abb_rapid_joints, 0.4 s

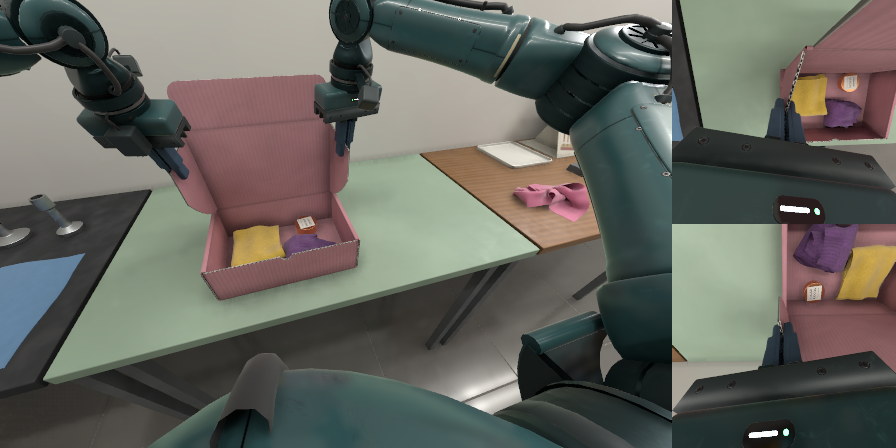R joints 114 32 -96 80 103 -93 35, 543 -161 1039, 17 2 -99, -23 97 -1, 2. L joints 119 36 -101 91 -80 82 42, 537 150 1036, 32 -6 -95, -22 -98 -1, 2. Torso joints 300. Base. Head -16 42. Camera 110 -23 1235, 72 -20 -67, -27 -96 0
T_ROB_R: MoveAbsJ [113.9,31.9,-95.7,80.3,102.6,-92.9,35.0], vmax, fine, tool0;
T_ROB_R: g_MoveTo 2.5;
T_ROB_L: MoveAbsJ [118.7,35.7,-101.5,91.4,-79.7,81.6,41.9], vmax, fine, tool0;
T_ROB_L: g_MoveTo 2.5;
Set_torso [300.1];
Set_base [0.0,0.0,0.0];
Set_head [-16.0,41.9];

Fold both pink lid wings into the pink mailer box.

T_ROB_R: MoveAbsJ [115.8,37.3,-98.0,103.0,90.7,-84.4,71.3], vmax, fine, tool0;
T_ROB_R: g_MoveTo 3.2;
T_ROB_L: MoveAbsJ [122.1,36.1,-105.8,110.2,-94.4,77.3,80.7], vmax, fine, tool0;
T_ROB_L: g_MoveTo 3.2;
